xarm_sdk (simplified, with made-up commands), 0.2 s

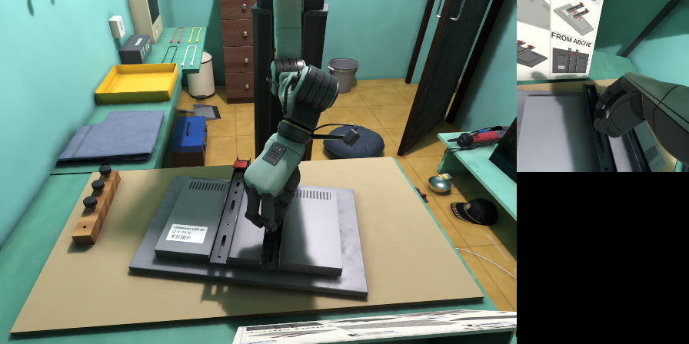R 668 78 108, 1 1 -100, 83 -56 0, 18, tips 19 36 148, 31 73 150, 8 74 149, -13 52 67. Base. Camera 1128 142 595, -76 -16 -62, -20 98 -1
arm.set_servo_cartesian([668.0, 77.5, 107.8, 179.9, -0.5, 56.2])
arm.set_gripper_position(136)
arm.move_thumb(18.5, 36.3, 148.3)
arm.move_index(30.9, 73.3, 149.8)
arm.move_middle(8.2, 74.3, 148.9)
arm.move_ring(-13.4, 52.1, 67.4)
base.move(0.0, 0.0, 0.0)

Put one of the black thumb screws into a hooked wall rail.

arm.set_servo_cartesian([668.5, 78.2, 108.7, 179.9, 0.0, 36.7])
arm.set_gripper_position(25)
arm.move_thumb(20.8, 47.0, 145.5)
arm.move_index(29.6, 67.0, 147.9)
arm.move_middle(8.1, 71.5, 147.9)
arm.move_ring(-13.4, 52.2, 67.5)
